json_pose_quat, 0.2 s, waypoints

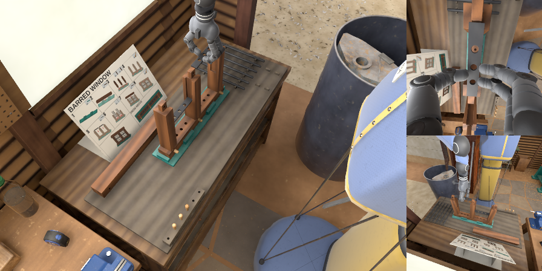R 733 -270 352, 3 -1 -100, -99 13 -3, 18, tips 0 -22 159, 15 18 160, -15 18 161. Base. Camera 345 605 1239, 22 -51 -83, -91 -41 0
{"arm": {"position": [0.733, -0.270, 0.352], "rotation": [0.008, -0.661, 0.750, -0.012], "gripper": 0.018, "thumb": [0.000, -0.022, 0.159], "index": [0.015, 0.018, 0.160], "middle": [-0.015, 0.018, 0.161]}, "base": [0.000, 0.000, 0.000]}

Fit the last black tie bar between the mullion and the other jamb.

{"arm": {"position": [0.733, -0.271, 0.336], "gripper": 0.003, "thumb": [0.000, -0.009, 0.152], "index": [0.015, 0.008, 0.155], "middle": [-0.015, 0.008, 0.156]}}
